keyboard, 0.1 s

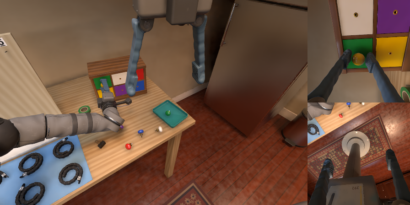R 24 175 238, 0 100 0, 96 0 27, 124. L -258 481 618, -36 -1 93, -21 97 -7, 35. Camera 1430, 0 70 71, 100 0 0

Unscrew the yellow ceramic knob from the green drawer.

L> k4 j10
